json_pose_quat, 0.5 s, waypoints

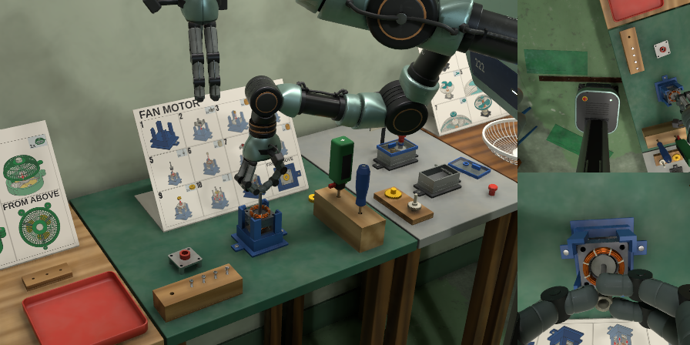R 477 -321 142, 0 0 -100, 94 35 0, 3, tips 0 -13 130, 12 3 128, -12 11 131. L 638 -15 556, 0 -1 -100, 1 -100 1, 126, tips 0 75 145, 12 -74 147, -12 -74 147. Base. Camera 744 1022 964, -17 -85 -49, -98 18 1
{"right": {"position": [0.477, -0.321, 0.142], "rotation": [0.001, 0.570, 0.822, 0.000], "gripper": 0.003, "thumb": [0.000, -0.013, 0.130], "index": [0.012, 0.003, 0.128], "middle": [-0.012, 0.011, 0.131]}, "left": {"position": [0.638, -0.015, 0.556], "rotation": [0.003, 1.000, 0.006, 0.002], "gripper": 0.126, "thumb": [0.000, 0.075, 0.145], "index": [0.012, -0.074, 0.147], "middle": [-0.012, -0.074, 0.147]}, "base": [0.000, 0.000, 0.000]}

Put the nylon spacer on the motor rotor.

{"right": {"position": [0.477, -0.321, 0.106], "rotation": [0.008, 0.569, 0.822, -0.001], "gripper": 0.000, "thumb": [0.000, -0.007, 0.127], "middle": [-0.012, 0.001, 0.126]}, "left": {"position": [0.638, -0.015, 0.555], "rotation": [0.002, 1.000, 0.006, 0.002]}, "base": [0.000, 0.001, 0.000]}
